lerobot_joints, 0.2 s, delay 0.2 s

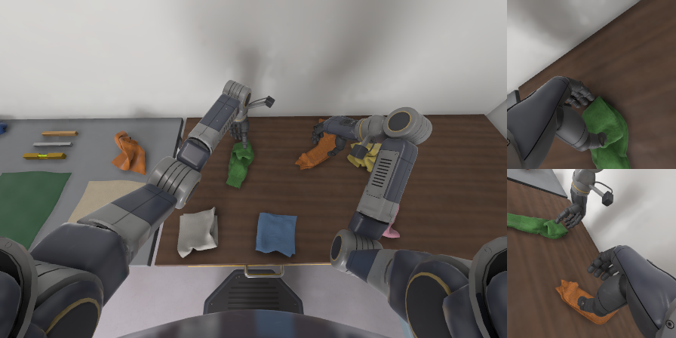R joints 14 26 7 99 36 -97 -47, 511 -219 963, 12 10 -99, 75 64 15, 45, tips 15 17 125, 21 77 125, 4 77 125, -12 77 122, -28 79 110. L joints -10 58 -24 35 12 -78 34, 627 37 852, -37 -6 -93, -92 -15 37, 61, tips 15 -9 124, 21 -85 125, 4 -85 125, -13 -86 122, -28 -88 110. Torso joints 623. Base. Head 0 57. Camera 104 -1 1470, 54 0 -84, 0 -100 0
{"right_j1.pos": 13.5, "right_j2.pos": 25.9, "right_j3.pos": 7.0, "right_j4.pos": 99.1, "right_j5.pos": 36.1, "right_j6.pos": -97.1, "right_j7.pos": -47.5, "right_grip.pos": 47, "right_thumb_x.pos": 15.3, "right_thumb_y.pos": 16.7, "right_thumb_z.pos": 124.5, "right_index_x.pos": 20.7, "right_index_y.pos": 76.6, "right_index_z.pos": 125.5, "right_middle_x.pos": 3.9, "right_middle_y.pos": 76.5, "right_middle_z.pos": 125.1, "right_ring_x.pos": -12.5, "right_ring_y.pos": 76.6, "right_ring_z.pos": 121.7, "right_little_x.pos": -27.9, "right_little_y.pos": 78.6, "right_little_z.pos": 109.5, "left_j1.pos": -10.4, "left_j2.pos": 57.9, "left_j3.pos": -24.1, "left_j4.pos": 34.8, "left_j5.pos": 11.6, "left_j6.pos": -77.6, "left_j7.pos": 34.1, "left_grip.pos": 64, "left_thumb_x.pos": 14.7, "left_thumb_y.pos": -8.6, "left_thumb_z.pos": 124.0, "left_index_x.pos": 21.0, "left_index_y.pos": -85.0, "left_index_z.pos": 125.4, "left_middle_x.pos": 3.9, "left_middle_y.pos": -84.7, "left_middle_z.pos": 124.9, "left_ring_x.pos": -12.8, "left_ring_y.pos": -86.2, "left_ring_z.pos": 121.6, "left_little_x.pos": -28.0, "left_little_y.pos": -87.7, "left_little_z.pos": 109.7, "t1.pos": 622.6, "forward.pos": 0.0, "left.pos": 0.0, "turn_left.pos": 0.0, "pan.pos": -0.1, "tilt.pos": 57.4}

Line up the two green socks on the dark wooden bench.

{"right_j1.pos": 13.5, "right_j2.pos": 25.9, "right_j3.pos": 7.0, "right_j4.pos": 99.1, "right_j5.pos": 36.1, "right_j6.pos": -97.1, "right_j7.pos": -47.5, "right_grip.pos": 47, "right_thumb_x.pos": 15.2, "right_thumb_y.pos": 16.9, "right_thumb_z.pos": 124.5, "right_index_x.pos": 20.7, "right_index_y.pos": 76.5, "right_index_z.pos": 125.5, "right_middle_x.pos": 3.9, "right_middle_y.pos": 76.7, "right_middle_z.pos": 125.1, "right_ring_x.pos": -12.4, "right_ring_y.pos": 75.9, "right_ring_z.pos": 121.9, "right_little_x.pos": -27.8, "right_little_y.pos": 78.6, "right_little_z.pos": 109.5, "left_j1.pos": -10.5, "left_j2.pos": 57.1, "left_j3.pos": -24.1, "left_j4.pos": 34.1, "left_j5.pos": 11.4, "left_j6.pos": -76.2, "left_j7.pos": 34.2, "left_grip.pos": 64, "left_thumb_x.pos": 14.7, "left_thumb_y.pos": -8.5, "left_thumb_z.pos": 124.0, "left_index_x.pos": 20.9, "left_index_y.pos": -85.2, "left_index_z.pos": 125.4, "left_middle_x.pos": 3.9, "left_middle_y.pos": -84.2, "left_middle_z.pos": 124.8, "left_ring_x.pos": -12.8, "left_ring_y.pos": -86.2, "left_ring_z.pos": 121.5, "left_little_x.pos": -27.9, "left_little_y.pos": -87.7, "left_little_z.pos": 109.7, "t1.pos": 622.6, "forward.pos": 0.0, "left.pos": 0.0, "turn_left.pos": 0.0, "pan.pos": -0.1, "tilt.pos": 57.4}
